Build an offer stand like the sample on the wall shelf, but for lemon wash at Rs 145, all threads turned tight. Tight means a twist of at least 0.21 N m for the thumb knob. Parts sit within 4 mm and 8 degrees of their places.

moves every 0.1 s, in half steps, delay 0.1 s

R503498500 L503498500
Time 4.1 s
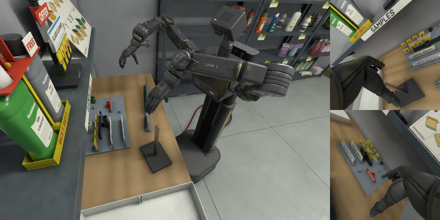C544 R453624473500600500419500441080t513490603i518589604m503590605r489590602l476588586e506585555 L498611373500600500581500559080t513510603i518411604m503410605r489410602l476412586e588564357

hold
Ri501500500r500491501l500498501
Rm501500500r500464495l502480506
Ri502500500m502500500r502447473l505455497
Rr502458456l506449473
Rl503469461
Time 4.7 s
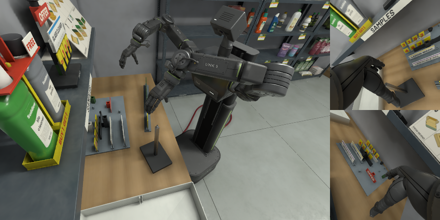C544 R453624473500600500419500441080t513490603i519589604m505590605r490542586l479553589e506585555 L498611373500600500581500559080t513510603i518411604m503410605r489410602l476412586e588564357

Rl502491469
Rl500500489
Rr500500496l501500496
R500500503498502501500r500500498
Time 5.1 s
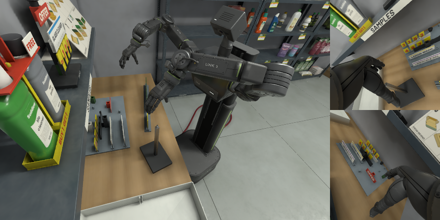C544 R453624473500600500419500441080t513489603i520589604m505590605r491533558l482532552e506585555 L498611373500600500581500559080t513510603i518411604m503410605r489410602l476412586e588564357

R483502508492508499500r500500498
R455510520478520497500r500500498l500500499
R422526529463532491500e481592517
R395550527452542486500e468626511 L503500500
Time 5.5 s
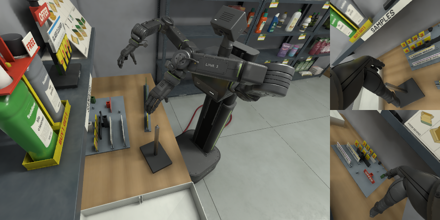C544 R447626476502599489414496449080t513489603i520589604m505590605r491533556l482533550e505592557 L499611372500600500581500559080t513510603i518411604m503410605r489410602l476412586e588564357

R381580505447544480500
R380604468450540478500e433660455
R393618423457532477500e422644424
R415610379468520481500e420616398
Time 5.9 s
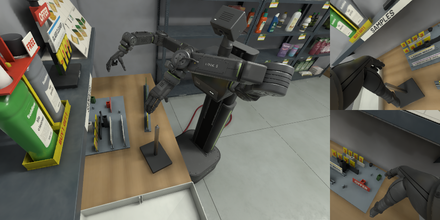C544 R427641473509591459404497472080t513489603i520589604m505590605r491533555l482533550e495618552 L498611373500600500581500559080t513510603i518411604m503410605r489410602l476412586e588564357

R440590355479512489500e423584385
R462564358488506494500e435552391
R481540389493502498500e454532414
R492518433e472512446
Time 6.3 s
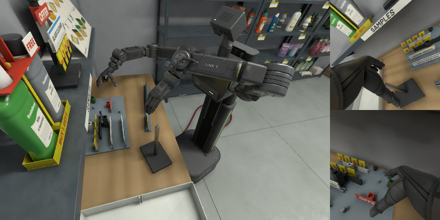C544 R418654449513586450403501477080t513489603i520589604m505590605r491533555l482533550e484629534 L498611372500600500581500559080t513510603i518411604m503410605r489410602l476412586e589564357

R497506470e488506474
R501500492
hold
hold
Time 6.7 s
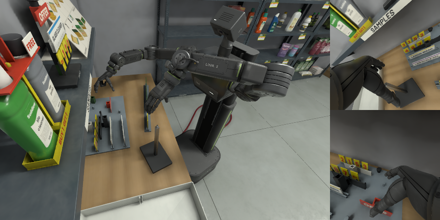C544 R417655446512585450403500477080t513489603i520589604m505590605r491533555l482533550e482629531 L498611373500600500581500559080t513510603i518411604m503410605r489410602l476412586e588564357

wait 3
R504496499
hold
R504496499
hold
hold
R480508507498508501500t500505501i500492501m500494500 L524496479500512500500
R455522514497514500500t500511501i500486501m500489500 L544494459500524500500
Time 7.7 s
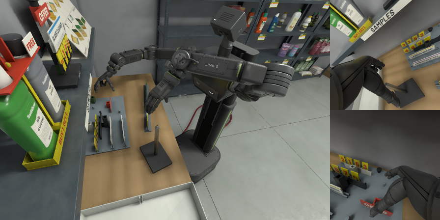C544 R418655446512585450403500477080t513490603i520588604m505589605r491533555l482533550e482630531 L499611372500600500581500559080t513510603i518411604m503410605r489410602l476412586e589564356

R427534520494522499500t500511501i500487500m500488500 L564492439500536500500
R414542523493528500500t500512500i500489500m500488500 L574492429501542502500
R405546527493532500500t500511500i500495500m500489500 L577492426500544500500e596552452
R403548528494532502500t500505500i500495500m500495500 L578492428500544500500e592554460
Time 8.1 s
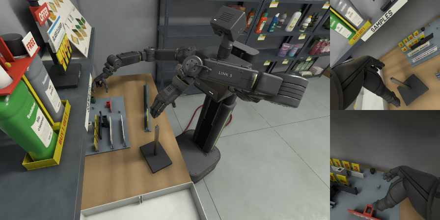C544 R405661449506584446401500489057t513504605i520572605m505574605r491533555l482533550e481633526 L508610362500600500591500541080t513510603i518411604m503410605r489410602l476412586e604572347

R425548524496524501500i500499500 L578490428500544500500e586554467
R452546516497516502500t500507500i500496500m500497500l500500499 L578490428500544500500
R476534508498510501500t500501500i500499500m500498500l501500500 L577490426500546500500
R491520504t500505500i500497500m500497500l501500500 L578492428499546498500
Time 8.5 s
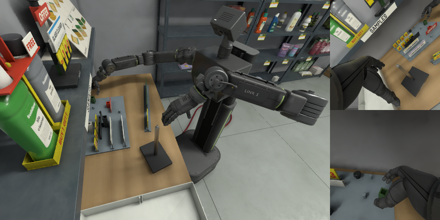C544 R393669452499582443400500502046t513510605i520568605m505569605r491533555l482533550e479636519 L521609350500600500599500516080t513510603i518411604m503410605r489410602l476412586e619582342

R497508502t500499500i500501500m500499500 L578492428499546498500
Ri500501500 L578492428499544498500
Ri500501500 L577492426500544500500
L574492429500544500500e527522499
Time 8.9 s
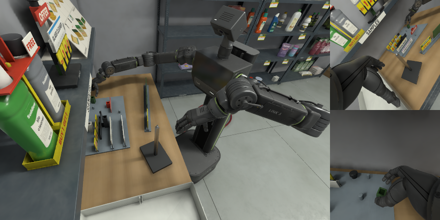C544 R392671453498582443400500504045t513511605i520568605m505568605r491533555l483533550e479636519 L534607338500600500599500490080t513510603i518411604m503410605r489410602l476412586e627590340

L567492436500540500500e520508503
L557492446497534500500e512494506
L541492464497524500500e508488507
L523494480e502486506
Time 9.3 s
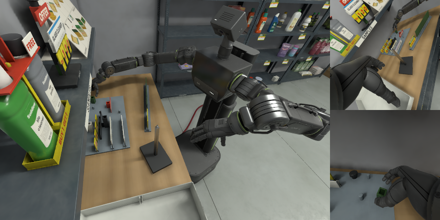C544 R392671452498582443400500504045t513510605i520568605m505568605r491533555l483533550e479636519 L545606327499600500595501468080t513510603i518411604m503410605r489410602l476412586e631591341

L511498494
L504498499
hold
hold
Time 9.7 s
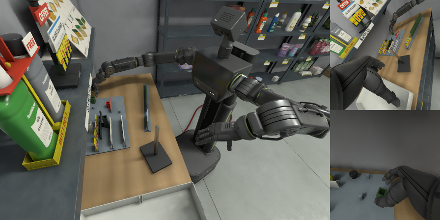C544 R392671453498582443400500504045t513510605i520568605m505568605r491533555l483533550e479636519 L547606325500600499593500464080t513510603i518411604m503410605r489410602l476412586e631590341

hold
hold
R501500502 L502498503
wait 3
R501514502t500503500i500497500m500497500
R501530502t500505500i500495500m500495500
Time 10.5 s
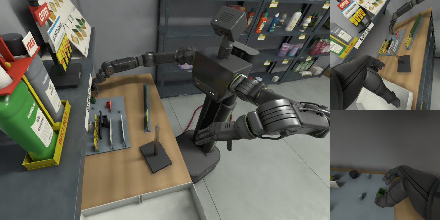C544 R391671453498582443400500504044t513511605i520568605m505567605r491533555l483533550e479637519 L547606325500600499593500464080t513510603i518411604m503410605r489410602l476412586e631590341

R501542502i500495500m500495500
R501540502t500505500i500495500m500495500
R501530502t500504500i500495500m500495500 L502500503
R501518502t500504500i500495500m500495500
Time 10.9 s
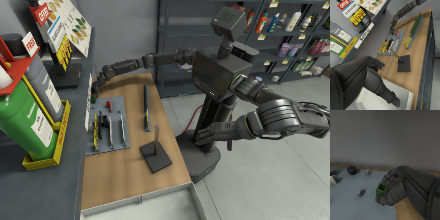C544 R391678453498582443400500504032t513516605i520561605m505561605r491533555l483533550e480639517 L547606325500600499593500464080t513510603i518411604m503410605r489410602l476412586e631590341

Rt500505500i500495500m500495500
R501502502t500505500i500495500m500495500
Rt500505500i500495500m500495500
Rt500505500i500495500m500495500
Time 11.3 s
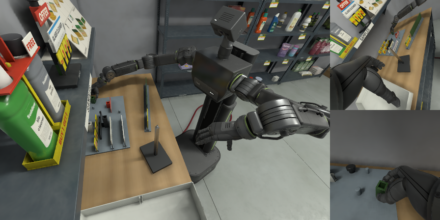C544 R391679453498582443400500504022t513521605i520555606m505555606r491533555l483533550e480640517 L547606325500600499593500464080t513510603i518411604m503410605r489410602l476412586e631590341

Rt500503499i500499499m500499499
R503494500t500507498i500498499m500497498l500500499
R503470500t500512497i499496499m500496498r500500498l500500498
R504440499t501513497i499494499m500494498
R520418493498498501500i499493498r500500497l501500498
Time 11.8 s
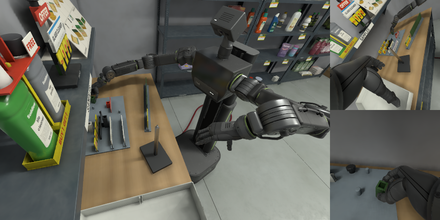C544 R391677453498582443400500504020t513522605i520555605m505555605r491533554l482533549e480638518 L547606325500600499593500464080t513510603i518411604m503410605r489410602l476412586e631590341

R539414485498492501500m500493498l501500498
R571434471500486500500r500500498e506474541
R596460457500480500500t501513497r500500498l500500498
R614482448500476500500
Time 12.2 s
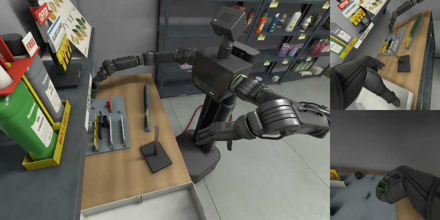C544 R398664449500582443400499499019t513522605i520554605m506554605r492533552l483533546e481634524 L547606325500600499593500464080t513510603i518411604m503410605r489410602l476412586e631590341

R622492445499474498500r500500498l500500498
R623492444499472498500
R623492444500472497500
R623492444502472499500r500501498l500501499
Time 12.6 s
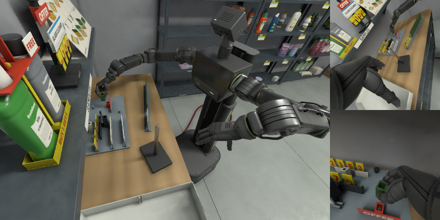C544 R418662440508582443401499485019t513522605i520554605m506554606r492533550l482533544e483634530 L547606325500600499593500464080t513510603i518411604m503410605r489410602l476412586e631589341

R619492445500474500500
R606494452499478498500
R586496462499482498500
R558496474499486498500
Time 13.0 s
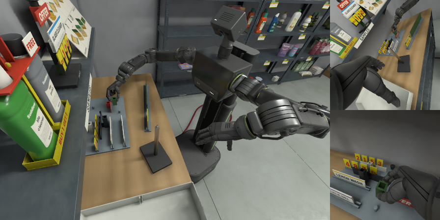C544 R437661431515582445404499472019t513522605i520554605m506554606r492534548l482534544e484635531 L547606325500600499593500464080t513510603i518411604m503410605r489410602l476412586e631589341

R532498486 L501498502
hold
R507500500
hold
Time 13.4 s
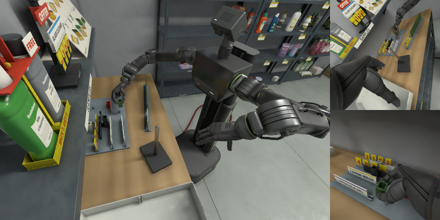C544 R443661428518582446405500467019t513522605i520554605m506554606r492534548l482534544e484635531 L547606325500600499593500464080t513510603i518411604m503410605r489410602l476412586e631589341

hold
hold
R501498502
R501492502e498490497 L501492502
R501482502e498480497 L501482502e497482500
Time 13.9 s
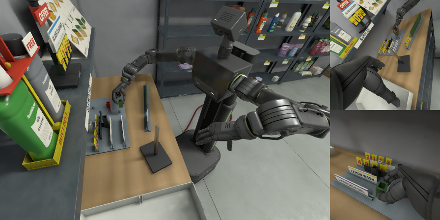C544 R443661428519582446406500467019t513522605i520554605m506554606r492534548l482534544e484635531 L547606325500600499593500464080t513510603i518411604m503410605r489410602l476412586e631589341

R501470502e499468498 L502470503e497468500
R501456502t502513496r500501499l500501499e498456497 L502458503e497456500
R501444502e498450497 L502444503e496448501
R501436502e498446497 L501436502e493444500
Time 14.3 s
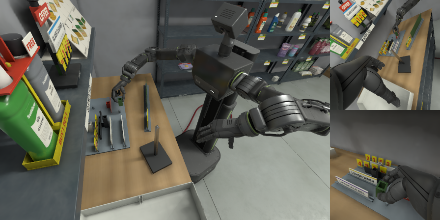C544 R443656428519582446406500467019t513522605i520554605m506554606r492534547l482534543e484628531 L547601325500600499593500464080t513510603i518411604m503410605r489410602l476412586e631583341

R501440502e498448497 L501438502e493444500
R501444502r499501500e498450497 L501444502e494446499
R501450502e500452497 L502450503e497450500
R501448502e500452497 L504450502e497448500
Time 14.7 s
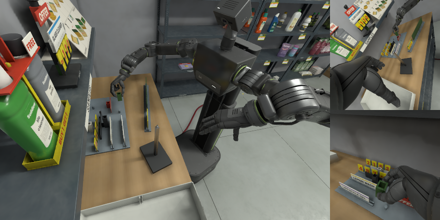C544 R443646428519582446406500467019t514522604i520554605m506554606r491535547l482535543e483620531 L547590325500600499593500464080t513510603i518411604m503410605r489410602l476412586e631574342

R501450502e500452497 L504450502e497450500
R502448503e499450498 L501448502e496448498
R502448503e500450497 L501448502e496448498
R501444502e499446498 L501444502e494444499
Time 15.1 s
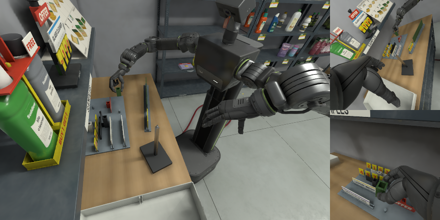C544 R443637428519582446406500467019t514522604i520554605m506554606r491535547l482535543e484611531 L547582325500600499593500464080t513510603i518411604m503410605r489410602l476412586e631565341

R501446502e498448497 L502446503e497446500
R501448502e498450497 L502448503e497448500
R501450502e499452496 L502450503e497450500
R501450502e499452496 L501450502e496448498
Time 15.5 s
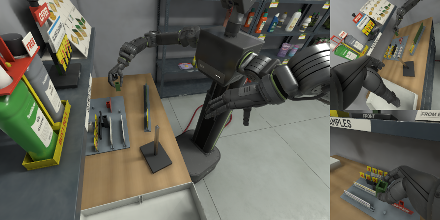C544 R443628428519582446406500467019t514522604i520554605m506554606r491535547l482535543e483602531 L547573325500600499593500464080t513510603i518411604m503410605r489410602l476412586e631557342

R501448502e499450496 L501448502e496446498
R502444503e500446497 L501444502e496444498
R504442502e499444498 L502442503e497442500
R504444502e498446497 L502444503e497444500
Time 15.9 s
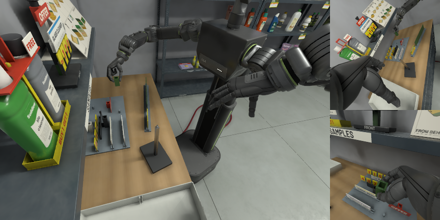C544 R443619428519582446406500467019t514522604i520554605m506554606r491535547l482535543e484593531 L547564325500600499593500464080t513510603i518411604m503410605r489410602l476412586e631547341

R501450502e499450496 L502452503e497448500
R501462502e500454497 L501462502e499454498
R501476502 L503476500e498468497
hold
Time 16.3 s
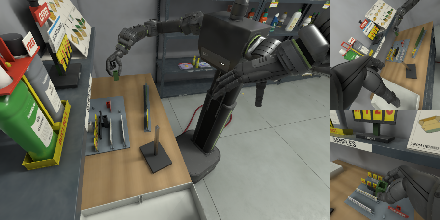C544 R443612428519582446406500467019t514522604i520554605m506554606r491535547l482535543e484585531 L547557325500600499593500464080t513510603i518411604m503410605r489410602l476412586e631540341

hold
R501496502 L502496503
hold
hold
hold
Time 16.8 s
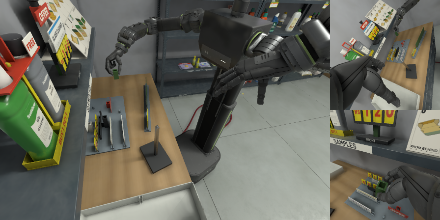C544 R443611428519582446406500467019t514522604i520554605m506554606r491535547l482535543e484584531 L547556325500600499593500464080t513510603i518411604m503410605r489410602l476412586e631539341

B501502499
Ri499494499m499493497r500501500 B503510496
B507521491
B512532486
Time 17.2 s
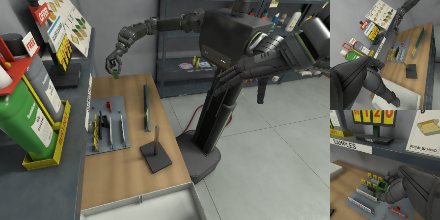C544 R443611428518582445405500468019t514522604i520555606m505554605r491536547l482535543e486584528 L546555324500600499593500463080t513510603i518411604m503410605r489410602l476412586e631539337

B516542483
B519551480
B521557477
B522559475
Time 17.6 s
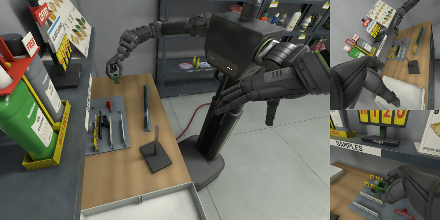C544 R447611413515582445403500474019t514522604i520555606m505554605r491536547l482535543e495585513 L544556303500600500591500458080t513510603i518411604m503410605r489410602l476412586e629539314

Rt500512497 B522559475
B521558476
B520554477
B517548480
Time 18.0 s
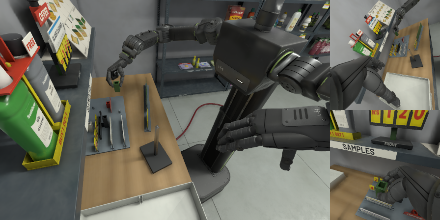C544 R451611399511582444402500481019t514522604i520554606m505554605r491536547l482535543e506584495 L539556282500600500587500451080t513510603i518411604m503410605r489410602l476412586e625539286

B514539484
B510529488
B507517492
hold
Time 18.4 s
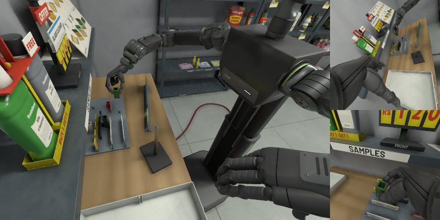C544 R453611390508582444401500485019t514522604i520554606m505554605r491536547l482535543e511584485 L536556270500600500585500448080t513510603i518411604m503410605r489410602l476412586e622539272

hold
hold
hold
hold
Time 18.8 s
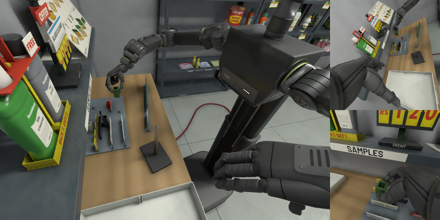C544 R452611392508582443401500485019t514522604i520554606m505554605r491536547l482535543e511584485 L536555273500600499585500448080t513510603i518411604m503410605r489410602l476412586e622539272

hold
hold
hold
hold
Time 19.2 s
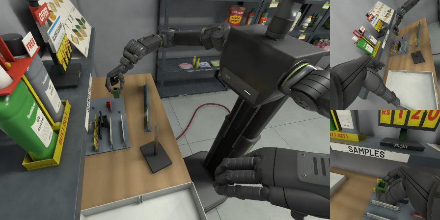C544 R452611391508582443401500485019t514522604i520554606m505554605r491536547l482535543e511584485 L536556271500600500585500448080t513510603i518411604m503410605r489410602l476412586e622539272

hold
Rt499512497i500494498
hold
hold
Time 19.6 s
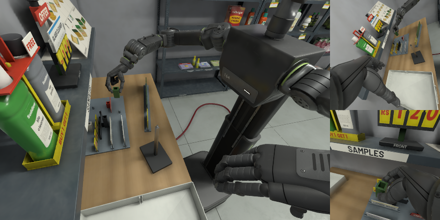C544 R452611391508582443401500485019t513522604i520554605m505554605r491536547l482535543e511584485 L536556271500600499585500448080t513510603i518411604m503410605r489410602l476412586e622539272

R520500487500494500500
R547504469500484500500
R578506448500476500500
R599508432502468499500
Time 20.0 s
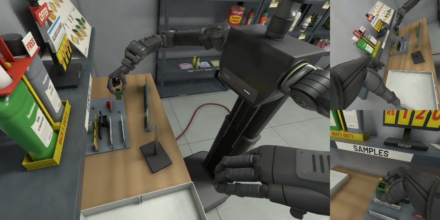C544 R458612387512582444402500478019t512522604i520554605m505554605r491536547l482535543e510585484 L536556271500600499585500448080t513510603i518411604m503410605r489410602l476412586e622539272

R609508425502466499500
R613510421502464499500
R610510423502466499500
R607512426500470500500t502513497
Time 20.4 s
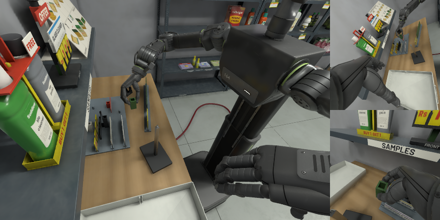C544 R477614374523583449409501459019t512522604i520554605m505554605r491536547l482535543e508590479 L536556271500600499585500448080t513510603i518411604m503410605r489410602l476412586e622539272

R599512432499476498500e486528453
R592514440499484498500e488528451
R580512449499490498500
R567512456
